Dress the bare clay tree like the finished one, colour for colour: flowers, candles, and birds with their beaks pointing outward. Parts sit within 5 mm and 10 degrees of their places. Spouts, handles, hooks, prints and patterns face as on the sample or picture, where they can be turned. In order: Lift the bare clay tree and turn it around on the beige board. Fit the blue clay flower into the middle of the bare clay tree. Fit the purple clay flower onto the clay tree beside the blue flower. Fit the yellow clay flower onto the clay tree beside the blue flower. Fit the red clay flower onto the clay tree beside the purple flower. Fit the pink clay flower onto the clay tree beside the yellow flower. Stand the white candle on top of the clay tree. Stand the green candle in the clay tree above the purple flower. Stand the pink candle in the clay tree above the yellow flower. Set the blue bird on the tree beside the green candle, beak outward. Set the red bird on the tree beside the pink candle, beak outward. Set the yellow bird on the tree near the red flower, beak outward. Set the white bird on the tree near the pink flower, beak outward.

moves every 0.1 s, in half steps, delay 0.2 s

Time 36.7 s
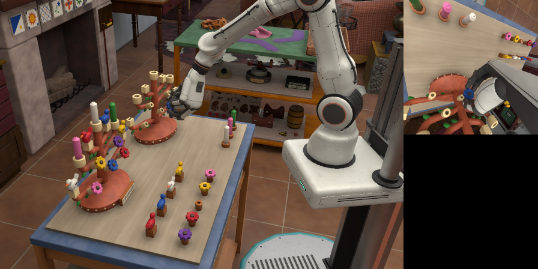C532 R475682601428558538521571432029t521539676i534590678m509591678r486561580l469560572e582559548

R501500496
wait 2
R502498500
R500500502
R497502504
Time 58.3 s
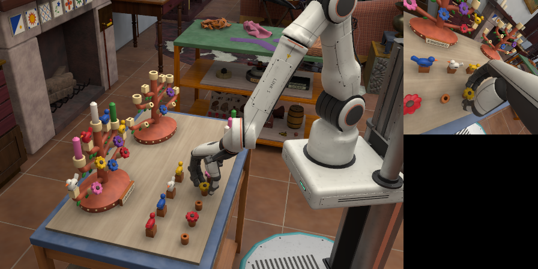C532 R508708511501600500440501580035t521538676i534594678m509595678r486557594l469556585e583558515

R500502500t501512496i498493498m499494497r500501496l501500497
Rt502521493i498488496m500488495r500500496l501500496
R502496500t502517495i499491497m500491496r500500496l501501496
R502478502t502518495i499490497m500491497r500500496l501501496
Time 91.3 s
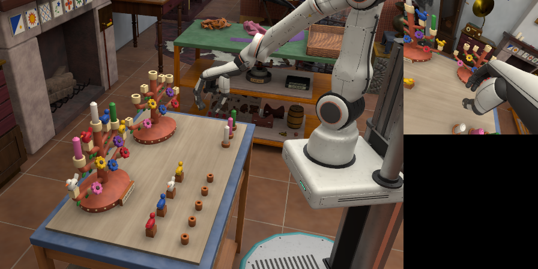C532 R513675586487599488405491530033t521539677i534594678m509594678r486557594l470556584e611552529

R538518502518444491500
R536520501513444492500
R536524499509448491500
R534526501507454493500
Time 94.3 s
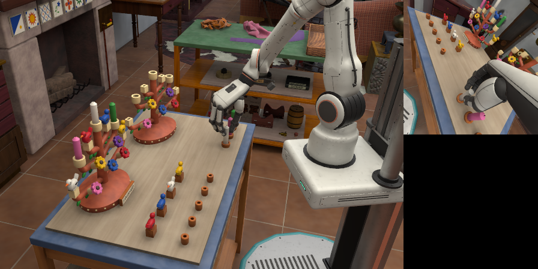C532 R529698586501600499408500461014t522549676i534584678m509584678r486557594l470556584e596556549

R500480500t500502499i500499499m500498499
R500460502t501510498i499498499m500495499r500500498l500500498
R489436504t501512497i499497498m499494498r500500496l501500496
R476416511t501509498m499496498r500500496l501501496
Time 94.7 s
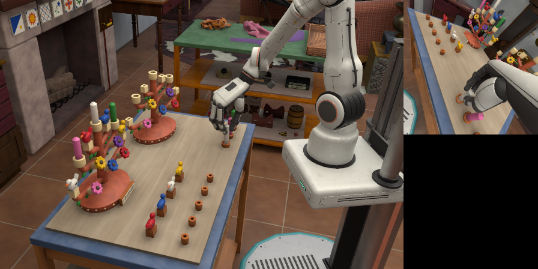C532 R529696586500600499408500461013t521548676i534581678m509583678r486557594l470556584e597555548

R461402516500502500500t500510497i499495498m500495497r500500496l501501496
R452398523500504500500t501512497m500494498r500500496l501501497
R444398524t501513496i499494498m500494497r500501496l501501497
R440400525498504500500t501515495i499493498m499493497r500501496l500501497
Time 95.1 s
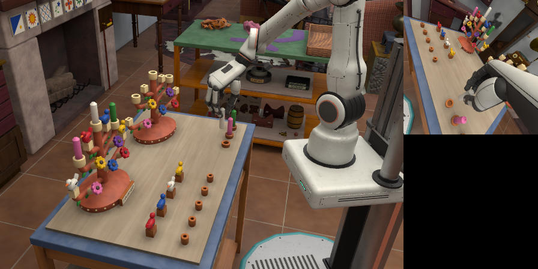C532 R522675590500600500407500463010t522550676i534581678m509582678r486557588l470557579e603553539

R438402525500506500500t501516495i498492498m499492497r500501496l500501497
R435404527r500501496l500501497
R431408526500504500500m500491496r499501497l500501497
R429412528500506502500r499501497
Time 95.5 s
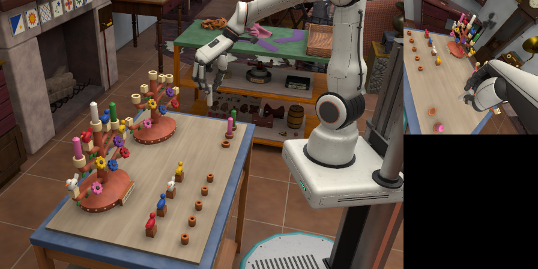C532 R510656595501600499406500465009t522551676i533581678m508582678r486558583l470558575e602553539

R423416529
R419420530500504502500i499492497r500502499
R411428529500504502500
R406438530502506502500
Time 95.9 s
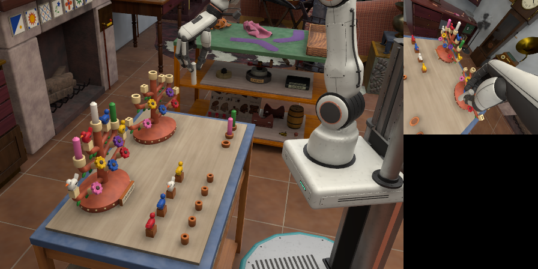C532 R493637601501600499405500468009t522551676i533581678m509582678r486559580l469559573e596555544

R400456529
R398474529502504502500
R409498525
R429514517501502504500
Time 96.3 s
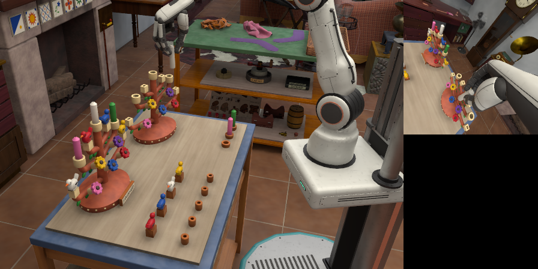C532 R472626607502600499404501471009t522551676i534581678m509582678r486560580l469559573e582560553

R454520511501502504500
R473520506
R490512502
hold
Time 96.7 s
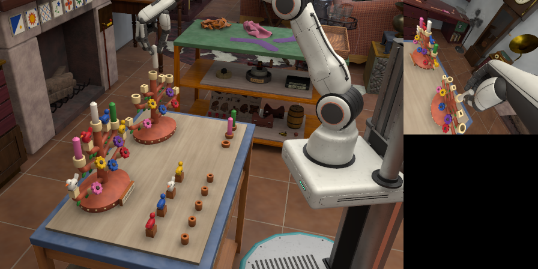C532 R457629611501600499404501473009t522551676i534581678m509582678r486560580l469559573e569570562

hold
hold
hold
R502498498
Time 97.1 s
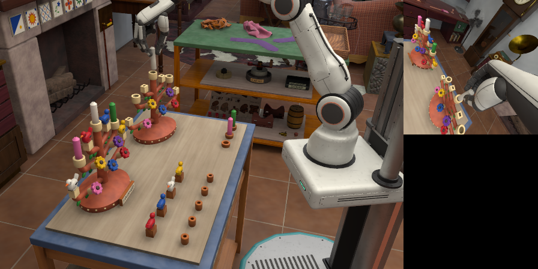C532 R457630611500600499404500473009t522551676i534581678m509582678r486560580l469559573e569570561

hold
R505498497
hold
R504496499
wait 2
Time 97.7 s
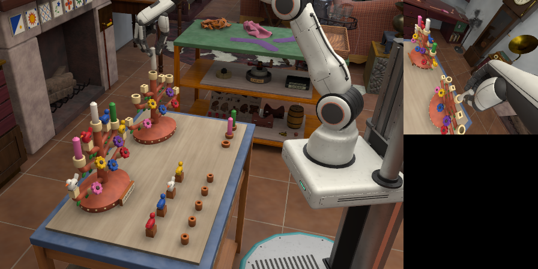C532 R457630611500600500404500473009t522551676i534581678m509582678r486560580l469559573e569569561

R502500498500500502500t500516495r499501499
R500504498501500504500
R502508498503500507500
R503510496501500506500
R502508498
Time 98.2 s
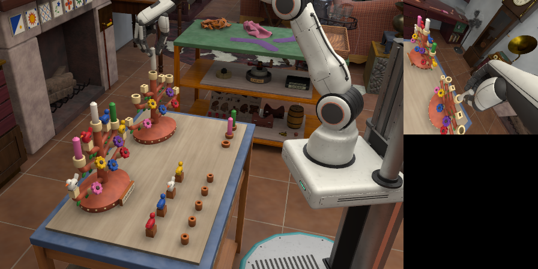C532 R457630611499600500404499473009t522551676i534581678m509582678r485561580l469559573e570569561

R502508498
R502510498
R503510496
R503508496
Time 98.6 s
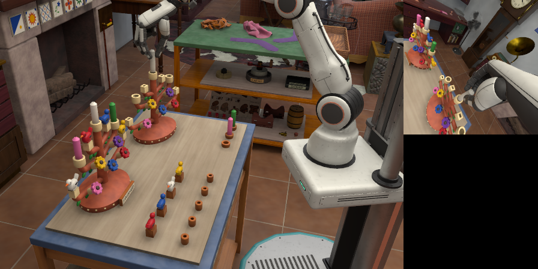C532 R457633611496600500404496473009t522551676i534581678m509582678r485561580l469559573e571568560

R502510498
R502516498
R502520498
R502520498
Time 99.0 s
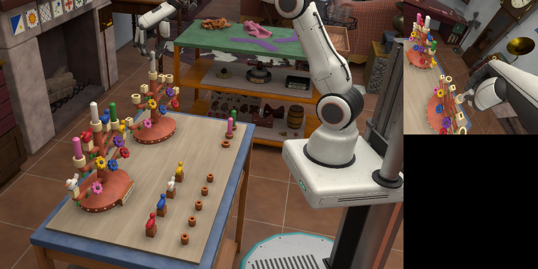C532 R457634611496600500404496473009t522551676i534580678m509582677r485561580l469559573e571568560

R502524498
R502526498
R500496500500500500500
R500492500
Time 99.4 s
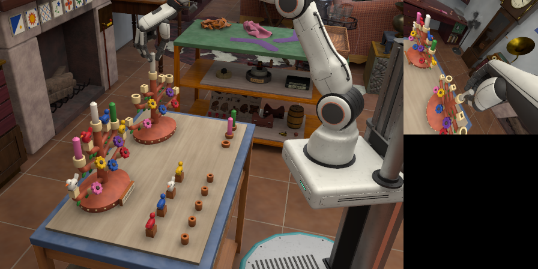C532 R457635611495600500404496473009t522551676i534580678m509582677r485561580l469559573e571568560

hold
hold
hold
hold
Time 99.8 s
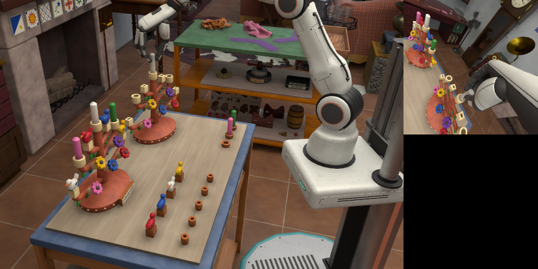C532 R457636611496600500404496473009t522550676i534580678m509582678r485561580l469559573e571568560

R504496499t501521493i498490497m499489495
R502502498t501523492i498490496m499488494
R502506498t501523492i498489496
R502510498m500487494
R502514498
R502518498
R500522498
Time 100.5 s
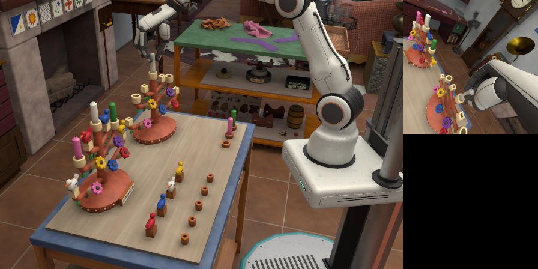C532 R457636611495600501404495473008t521551676i534580678m509582677r485561580l469559573e571568560

R500528498
R500528498498500498500
R502524498
hold
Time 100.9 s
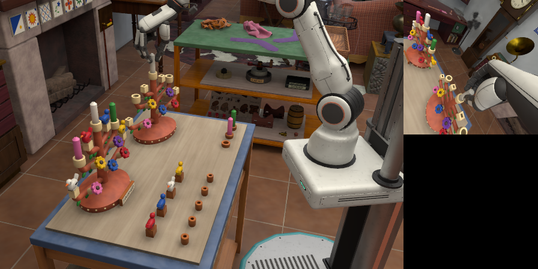C532 R457637611495600501404495473008t521551676i534580678m509582677r485561580l469559573e571568560

hold
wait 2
R502518500
R502520500496500497500
hold
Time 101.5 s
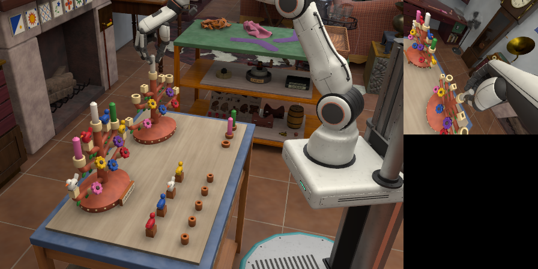C532 R457638611495600500404495473008t521551676i534580678m509582677r485561580l469559573e571568560

hold
R502520498500500500500
hold
hold
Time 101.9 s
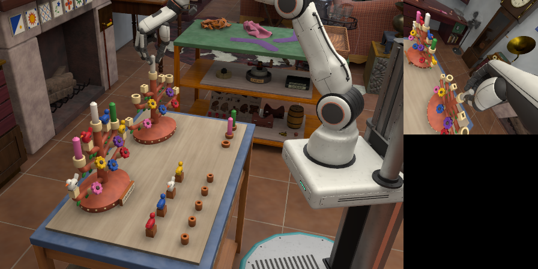C532 R457638611495600499404495473008t521551676i534580678m509581677r485561580l469559573e571568561

hold
hold
R500518498
hold
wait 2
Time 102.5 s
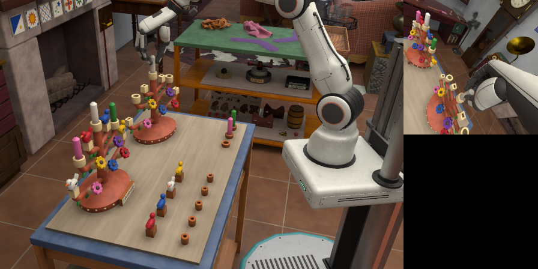C532 R457638611495600500404495473008t521551676i534580678m509582677r485561580l469559573e571568561

hold
hold
hold
hold
R502516498
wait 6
Rt502523492i497489496
hold
hold
hold
R500514498
hold
hold
R502508498t501512496i499494498m499494497
R502500498t500499500i500499500m500499500
R502500498500502498500i500501500m500501500
R502500498t500499500i500502500m500501500
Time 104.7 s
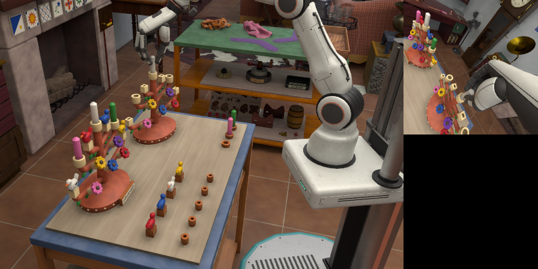C532 R457638611495600499404495473009t521551676i534580678m509582677r485561580l469559573e571568561

Rt500499500i500502500m500502500
Rt500498500i500503500m500503500
Rt500493500i500509500m500508500r500500504l500499502
R502492498t500494500i499509500m500508500r500499506l501497508
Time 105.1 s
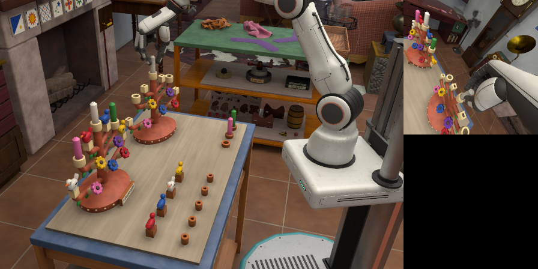C532 R457638611496600500404496474014t521548676i534583678m509584677r485561580l469559573e571568560

R502472498i499505500m500504500r501495507l500499506
R508446499t500497500i500503500m500502500r500498507l500499503
R522420501t500497500i500502500m500502500r500501505l501500502
R544414505r500501505l501500502
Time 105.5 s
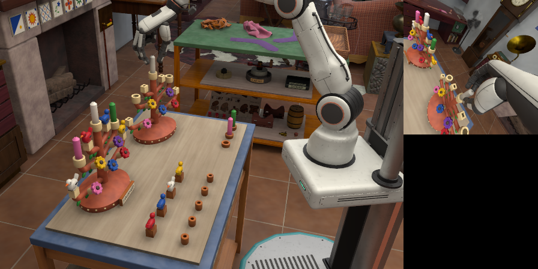C532 R457635611496600499404496474028t521542676i533591678m509592677r486557587l469557579e571568560

R579436512500502498500l501500502
R606472518498504498500l500500502
R619512518498504498500r500499501l500500502
R613544515498504498500r500499501l500500502
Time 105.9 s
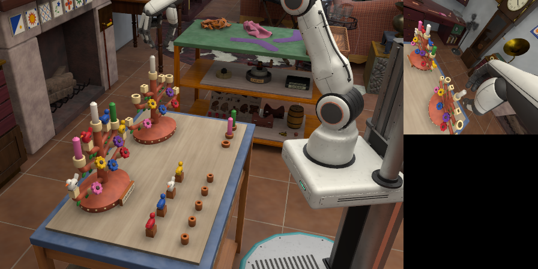C532 R465621613496600500403496475032t521540676i533593678m509594678r486558592l469557581e577564558

R605568514499504496500
R597580511501504496500l501499501
R592590508501504494500l501499501
R590594508499504494500
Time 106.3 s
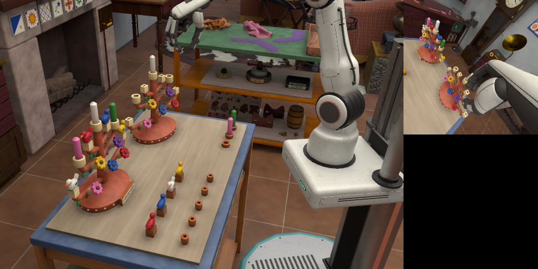C532 R489628617496600499403496478033t521539676i533593678m509594678r486557594l469557583e591557552

R584594507499504496500
R582596504501504496500
R581594500501504496500
R579594500501504496500
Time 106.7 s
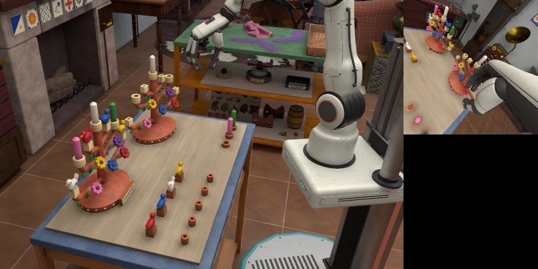C532 R510650619498600499402498481033t521539676i533593678m509594678r486557594l470556584e598555548

R579596500501504496500
R573590499501504496500
R565578498500504498500
R553564498
